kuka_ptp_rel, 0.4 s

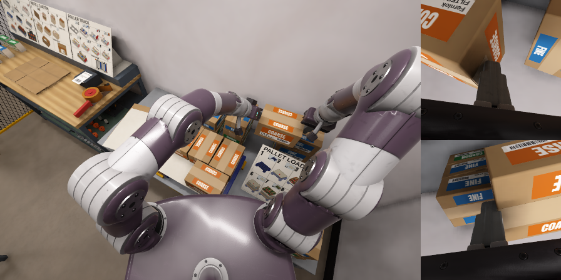R joints 32 18 7 117 15 23 -20, 412 -385 380, 28 -5 -96, 43 90 7, 0. L joints -35 15 60 54 72 20 -64, 496 -210 371, 35 -65 -68, 66 69 -31, 0. Torso joints 782. Base. Head 0 58. Camera 11 -2 944, 53 0 -85, 0 -100 0

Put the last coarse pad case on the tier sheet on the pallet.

R: PTP_REL {A1 -14.21, A2 -8.22, A3 2.50, A4 11.24, A5 -2.27, A6 -7.48, A7 15.58}
L: PTP_REL {A1 9.97, A2 -18.14, A3 15.01, A4 6.86, A5 5.10, A6 5.38, A7 -12.96}
SET_torso({t1 1.9})
